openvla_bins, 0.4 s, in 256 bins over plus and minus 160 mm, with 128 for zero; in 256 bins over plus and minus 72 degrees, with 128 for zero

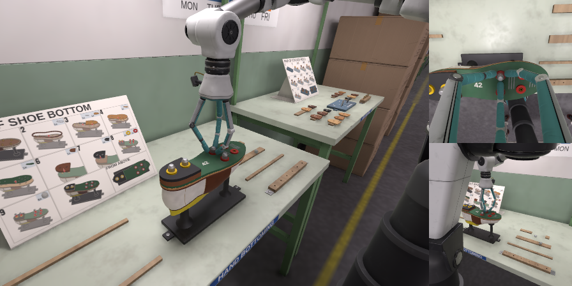R -3 14 619, -5 89 45, 96 -8 26, 20, tips 0 -16 199, 14 8 200, -14 8 200. Base. Camera 482, 5 -89 -45

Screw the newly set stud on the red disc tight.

128 128 128 132 54 90 29 128 128 128 128 128 128 128 128 128 128 128 128
